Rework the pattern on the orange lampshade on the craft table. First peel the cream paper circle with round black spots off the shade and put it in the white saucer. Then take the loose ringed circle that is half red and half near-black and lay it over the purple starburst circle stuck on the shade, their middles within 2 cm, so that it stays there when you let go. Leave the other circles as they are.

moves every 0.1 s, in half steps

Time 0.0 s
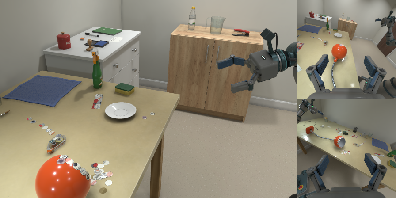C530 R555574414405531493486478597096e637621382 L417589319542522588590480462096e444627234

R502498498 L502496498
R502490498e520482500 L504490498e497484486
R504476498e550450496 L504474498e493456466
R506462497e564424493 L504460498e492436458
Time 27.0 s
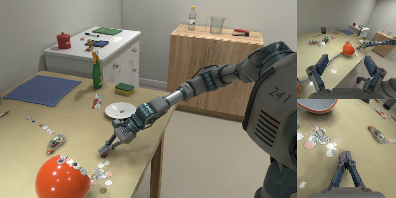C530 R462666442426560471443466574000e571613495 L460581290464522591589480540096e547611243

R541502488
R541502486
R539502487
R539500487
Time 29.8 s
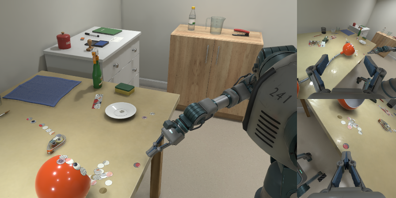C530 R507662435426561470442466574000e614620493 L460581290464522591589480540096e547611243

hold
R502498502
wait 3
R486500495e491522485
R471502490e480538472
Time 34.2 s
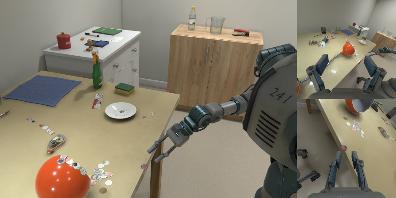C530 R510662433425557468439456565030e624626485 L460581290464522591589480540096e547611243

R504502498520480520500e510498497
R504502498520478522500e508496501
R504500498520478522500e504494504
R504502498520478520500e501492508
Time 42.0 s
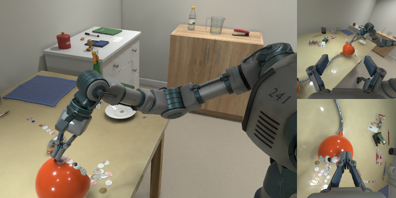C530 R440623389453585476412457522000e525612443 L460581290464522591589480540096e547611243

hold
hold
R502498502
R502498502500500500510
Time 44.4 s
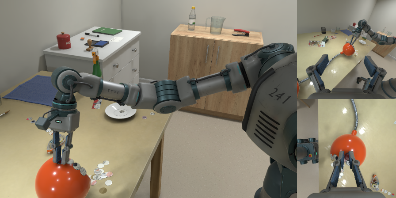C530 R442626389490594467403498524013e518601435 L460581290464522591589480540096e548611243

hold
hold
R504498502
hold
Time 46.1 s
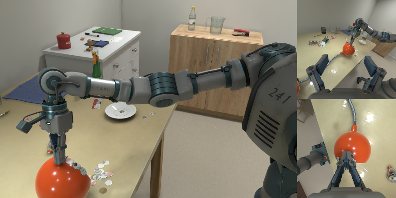C530 R441626388505596472415519550000e514590427 L460581290464522591589480540096e548611243

R500496502493504487500
R502496504495502490500
R504496504498500496500
hold
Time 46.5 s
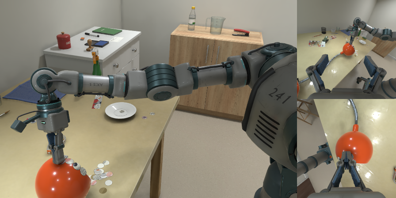C530 R440626388512594468418527551000e512583423 L460581290464522591589480540096e548611243

R506496501
hold
hold
hold
R508496501
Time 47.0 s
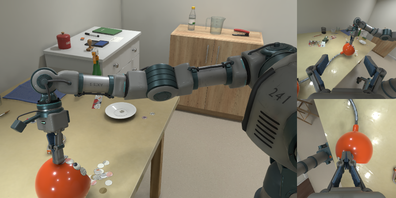C530 R440626388512594468418527550000e513583423 L460581290464522591589480540096e548611243

R510496503
hold
hold
hold
R506498501
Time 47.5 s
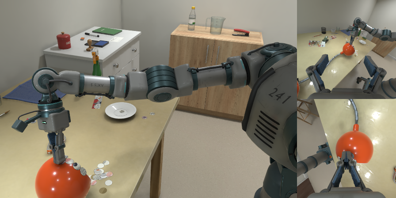C530 R441626388512594468418527551000e513584424 L460581290464522591589480540096e548611243

hold
R506498501
hold
hold
R506498501
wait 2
R506492501
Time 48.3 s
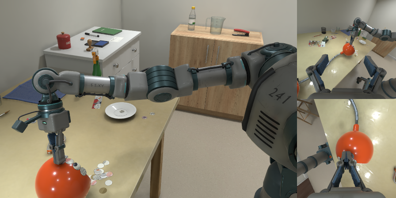C530 R441626388512594468418527551000e513584424 L460581290464522591589480540096e548611243

R506482501
R504472502
R506468501
R506470501
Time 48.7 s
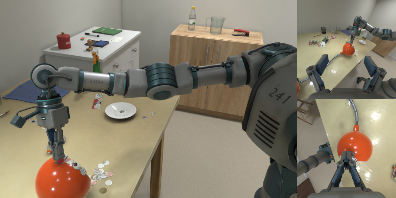C530 R441622388512594468418527551000e512582424 L460581290464522591589480540096e548611243

R506474503
hold
R506494501
hold
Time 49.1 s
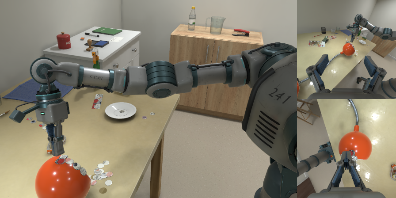C530 R441619388512594468418527551000e512581424 L460581290464522591589480540096e548611243

hold
R508490505495500506540
R515484513491498513540
R522480520487498517540
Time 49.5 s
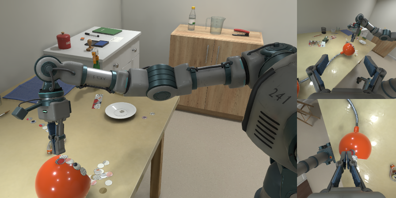C530 R442618389507594466417525549007e513587429 L460581290464522591589480540096e548611243

R524476524484496521540
R526474524482496526535e523554562
R526472522482496526500e525546560
R524474520484496523500
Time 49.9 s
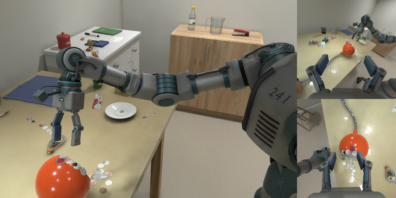C530 R446613394492589455412514545060e519600443 L460581290464522591589480540096e548611243

R522476520484496521500
R520476518486496519500
R517480517487496517500
R515482513489498515500
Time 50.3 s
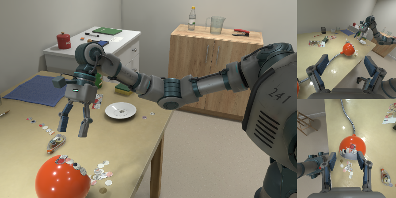C530 R450609397480582446409505542060e524607450 L460581290464522591589480540096e548611243

R513484511491498513500
R511486509493498511500
R509490509495498506500
R504494506496498504500
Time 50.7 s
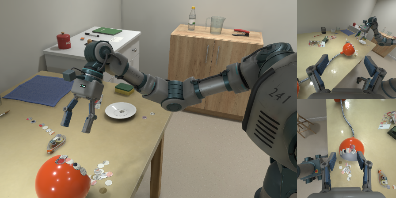C530 R452606399474577442409500541060e527611453 L460581290464522591589480540096e548611243

R504496502
hold
hold
R502498502
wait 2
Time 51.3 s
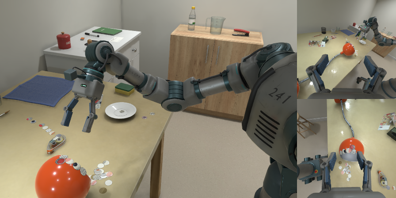C530 R452606399474577441408500540060e528611454 L460581290464522591589480540096e548611243

hold
R500496500
hold
hold
R502498502
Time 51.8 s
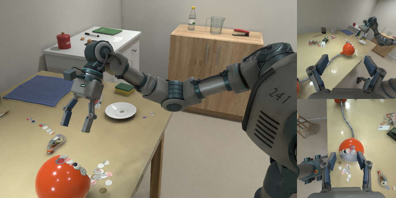C530 R452606399474577441408500540060e527611453 L460581290464522591589480540096e548611243

hold
hold
hold
hold
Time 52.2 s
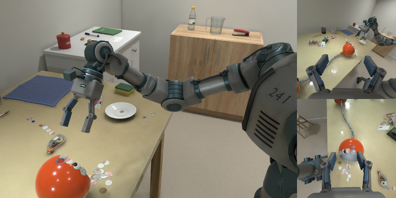C530 R452606399474577441408500540060e527611453 L460581290464522591589480540096e548611243

hold
hold
hold
hold
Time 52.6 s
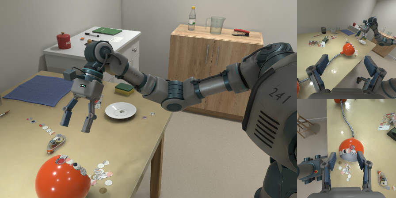C530 R452606399474577441408500540060e527611453 L460581290464522591589480540096e548611243

done
